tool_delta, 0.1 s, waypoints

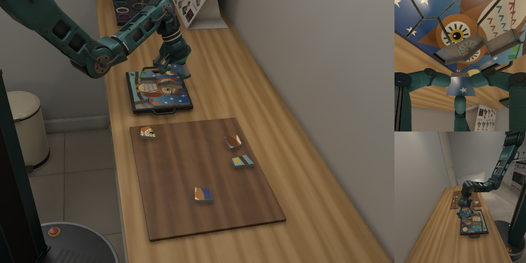R -21 732 1234, 3 89 45, -61 -34 71, 32, tips 0 -25 136, 21 12 136, -20 12 135. Base. Camera 809, 4 63 78, 100 -7 0

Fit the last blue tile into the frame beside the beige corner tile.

R523562546524545426486t500507496i489494494m510495494
